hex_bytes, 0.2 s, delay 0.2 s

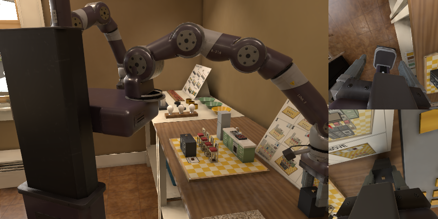R 424 436 580, 0 100 0, 13 0 -99, 47. L -202 330 1207, 0 100 0, 94 0 -34, 94. Base. Camera 493, -1 28 96, 100 2 0

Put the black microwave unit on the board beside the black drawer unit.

6F76926658047F666BA05800800800800800800000800800800
